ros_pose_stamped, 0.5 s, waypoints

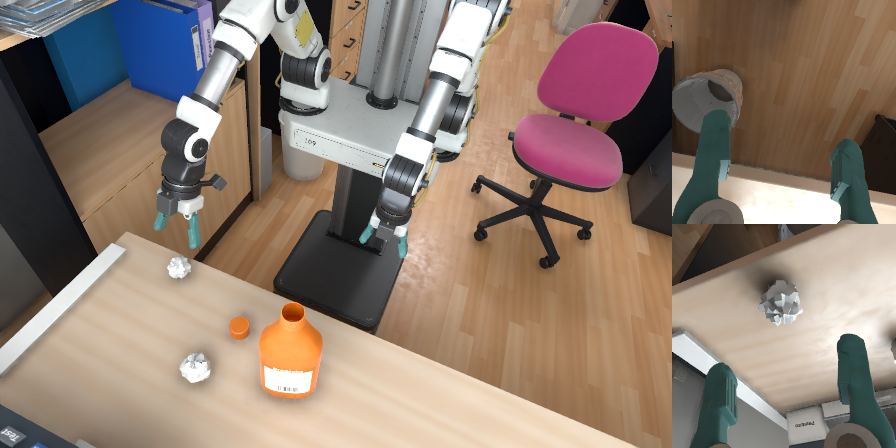R 549 -221 855, 34 -3 -94, 9 100 0, 72. L 370 157 838, 0 0 -100, 0 100 0, 72. Camera 964 212 1512, -65 -18 -73, -38 92 11
right_pose: {position: {x: 0.5491, y: -0.2209, z: 0.8551}, orientation: {x: 0.043, y: 0.984, z: -0.006, w: 0.173}}
right_gripper: {position: 0.0720}
left_pose: {position: {x: 0.3701, y: 0.1568, z: 0.8380}, orientation: {x: 0.000, y: -1.000, z: 0.000, w: 0.001}}
left_gripper: {position: 0.0720}

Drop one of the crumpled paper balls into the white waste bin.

right_pose: {position: {x: 0.5493, y: -0.2203, z: 0.8190}, orientation: {x: 0.043, y: 0.984, z: -0.006, w: 0.173}}
left_pose: {position: {x: 0.3704, y: 0.1563, z: 0.8012}, orientation: {x: 0.000, y: -1.000, z: 0.000, w: 0.000}}
